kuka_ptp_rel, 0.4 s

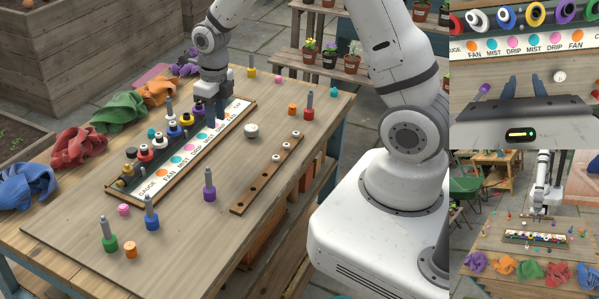R joints -3 26 117 0 37 -3, 523 27 123, 0 0 -100, 11 -99 0, 34. Torso joints 537. Base. Camera -104 746 752, 51 -61 -61, -78 -62 -4

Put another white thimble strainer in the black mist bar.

PTP_REL {A1 4.08, A2 -7.45, A3 16.23, A4 -0.02, A5 -8.77, A6 -4.06}
